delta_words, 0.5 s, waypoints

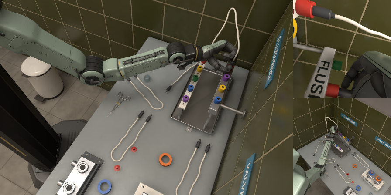R 368 698 622, 82 34 -47, 55 -22 80, 8, tips 22 37 129, 24 76 130, 8 52 88, -14 49 78. Base. Camera 1770, 0 83 55, 100 0 0

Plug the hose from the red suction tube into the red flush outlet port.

R away 1 tipaway 0 open 2t500498500i499502500m500500501r500499503 B500500501
